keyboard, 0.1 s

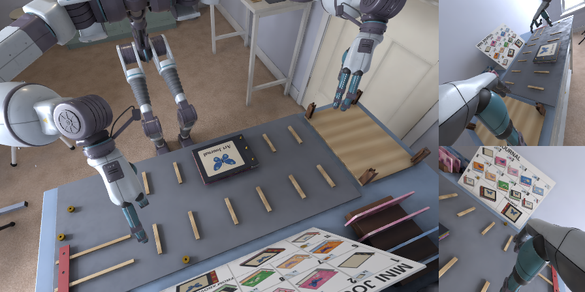R -222 571 254, -1 100 1, 44 1 -90, 90, tips 15 -9 153, 30 52 80, 6 152 150. L 376 508 603, 0 100 0, 34 0 94, 119, tips 22 14 152, 30 -130 154, 6 -130 154. Base. Camera 1449, -2 80 60, 100 3 0

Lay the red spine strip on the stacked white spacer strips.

R> a17 s16
